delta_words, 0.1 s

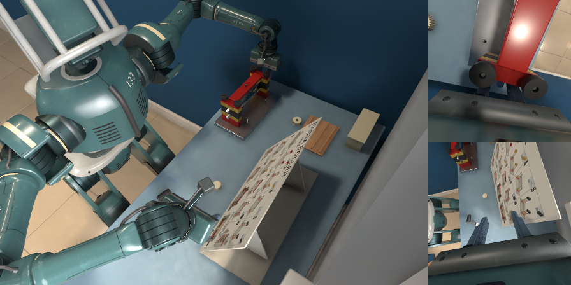R -68 672 314, 27 82 50, 84 5 -54, 50. L 132 878 959, -6 99 -8, -82 0 57, 30. Base. Camera 950, -5 80 60, 100 7 0

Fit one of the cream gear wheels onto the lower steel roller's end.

L right 0 cw 3 close 10 B500500500
